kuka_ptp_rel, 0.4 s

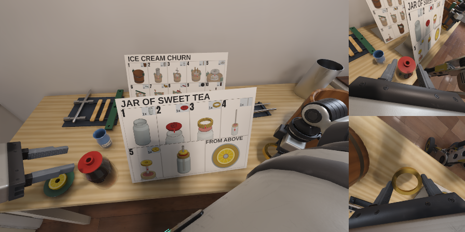R joints -55 31 51 129 55 -95 -32, 137 -460 75, 0 0 -100, -37 93 0, 73. L joints 25 63 -36 122 -79 53 -46, 373 129 197, 14 -80 -59, -98 -17 0, 50. Torso joints 448. Base. Head -29 49. Camera 108 -38 537, 57 -32 -76, -48 -88 0

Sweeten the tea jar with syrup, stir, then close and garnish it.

R: GRIP(65.2)
L: PTP_REL {A1 0.42, A2 1.36, A3 1.38, A4 0.11, A5 2.19, A6 0.94, A7 -0.40}
